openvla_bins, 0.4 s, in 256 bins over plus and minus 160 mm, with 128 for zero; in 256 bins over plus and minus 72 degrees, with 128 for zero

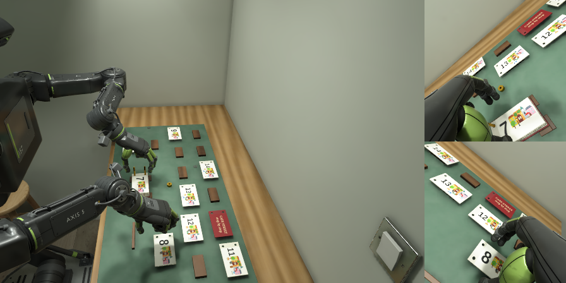R -161 240 866, -13 77 63, 93 -13 34, 60, tips 15 9 124, 23 84 126, 6 84 125, -10 40 66, -21 39 60. L -254 94 1069, -5 85 53, -99 4 -16, 60, tips 15 -9 124, 24 -84 125, 6 -84 126, -10 -40 64, -22 -40 59. Base. Camera 1587, 6 -84 -53

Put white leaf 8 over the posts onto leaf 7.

145 155 128 115 143 131 161 128 128 128 128 128 128 128 128 128 128 128 128 128 128 128 117 85 190 119 142 137 161 128 128 128 128 128 128 128 128 128 128 128 129 128 128 128 128 128 128
